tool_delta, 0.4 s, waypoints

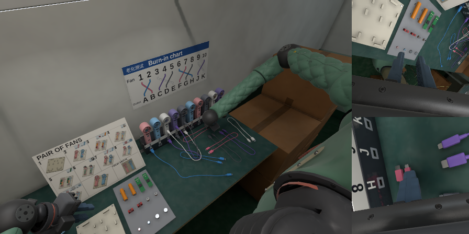R 202 821 833, 22 82 52, 52 36 -78, 0. L -324 587 217, 31 87 39, 54 -50 68, 24. Base. Camera 842, -4 66 75, 100 5 0

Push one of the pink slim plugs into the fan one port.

R502493482499500482518 L500500500 B500500500
